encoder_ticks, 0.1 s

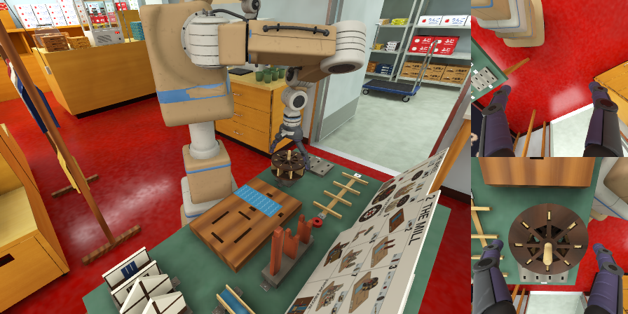R joints 88 20 -120 113 -62 -14 62, 297 -179 103, 1 0 -100, -47 88 0, 126, tips 0 -83 140, 0 82 142. L joints 142 45 -127 124 -73 30 73, 318 317 363, 0 0 -100, -1 100 0, 126, tips 0 75 146, 0 -74 147. Torso joints 618. Base. Camera -70 -834 597, 20 81 -55, 96 -27 -4
3050,2270,678,3330,1348,1890,2754,126,0,-83,140,0,82,142,3666,2560,608,3463,1216,2391,2875,126,0,75,146,0,-74,147,618,0,0,2048

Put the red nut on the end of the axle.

3060,2273,683,3343,1341,1895,2764,126,0,-83,141,0,83,141,3666,2560,608,3463,1216,2391,2875,126,0,75,146,0,-74,147,618,0,0,2048
